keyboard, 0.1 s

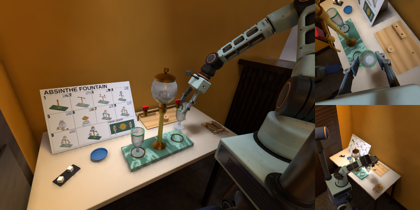R 159 358 685, -47 87 -14, -28 0 96, 58. Base. Camera 535, 3 46 89, 100 -6 0

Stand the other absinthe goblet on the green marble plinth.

> f1 s3 x9
